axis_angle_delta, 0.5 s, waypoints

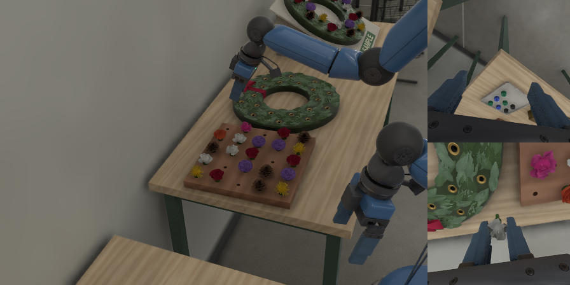R 596 -514 847, 31 -15 -94, 44 90 0, 26. L 453 137 887, 30 0 -95, 0 100 0, 94. Base. Camera 716 800 1618, -2 -81 -58, -99 8 -7

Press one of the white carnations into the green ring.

right position: -5.9 -9.9 -0.7; rotation: -0.02 0.03 -1.00 5.4; gripper: 2.5
left position: 0.0 0.0 0.0
